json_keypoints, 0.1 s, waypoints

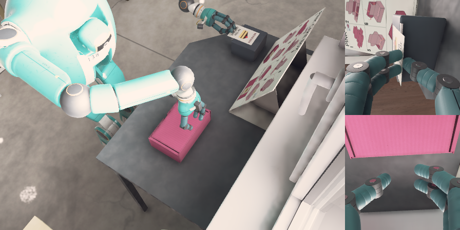R 579 -60 156, 11 0 -99, 5 100 0, 32, tips 0 -25 145, 12 24 147, -12 24 147. L 465 449 75, 98 -5 -20, -20 0 -98, 0, tips 0 8 145, 12 -8 147, -12 -8 147. Base. Camera 916 -529 1185, -35 38 -86, 84 53 -11
{"right": {"points": [565.5, -59.8, 275.6, 577.6, -85.8, 156.3, 580.2, -34.1, 156.5], "thumb": [0.0, -24.9, 145.2], "index": [11.5, 24.0, 146.7], "middle": [-11.5, 23.8, 146.7]}, "left": {"points": [348.0, 454.6, 99.1, 463.5, 448.8, 65.5, 467.5, 448.8, 85.1], "thumb": [0.0, 8.2, 145.3], "index": [11.5, -7.8, 147.1], "middle": [-11.5, -8.0, 147.2]}, "base": [0.0, 0.0, 0.000]}

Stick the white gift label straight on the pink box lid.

{"right": {"points": [558.8, -60.8, 276.1, 571.5, -85.9, 156.6, 573.9, -34.2, 157.2], "thumb": [0.0, -25.0, 145.2], "index": [11.5, 23.4, 146.6], "middle": [-11.5, 23.9, 146.6]}, "left": {"points": [349.3, 452.2, 151.6, 464.6, 446.5, 117.4, 468.7, 446.5, 137.5], "thumb": [0.0, 4.2, 143.7], "index": [11.5, -4.0, 145.6], "middle": [-11.5, -3.5, 145.6]}, "base": [-0.1, -0.3, 0.001]}
